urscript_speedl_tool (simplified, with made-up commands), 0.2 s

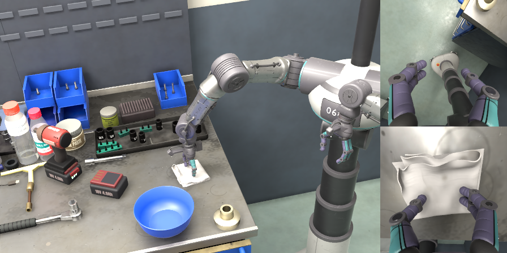R -62 965 1104, 0 100 0, -34 0 94, 43, tips 0 -29 96, 8 26 97, -8 26 97. L 313 753 891, -23 97 -12, -59 -5 80, 45, tips 0 29 96, 8 -27 97, -8 -28 97. Camera 985, -4 58 81, 100 7 0

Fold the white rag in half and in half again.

right: speedl(in_tool([-0.021, -0.023, 0.033, 0.00, 0.00, -0.35]), a=5)
right: rq_move(116)
right: set_thumb([0.000, 0.000, 0.000])
right: set_index([0.000, 0.011, -0.001])
right: set_middle([0.000, 0.011, -0.002])
left: speedl(in_tool([0.000, 0.000, 0.000, 0.00, 0.00, 0.00]), a=5)
left: rq_move(116)
left: set_thumb([0.000, 0.000, 0.000])
left: set_index([0.000, 0.000, 0.000])
left: set_middle([0.000, 0.000, 0.000])
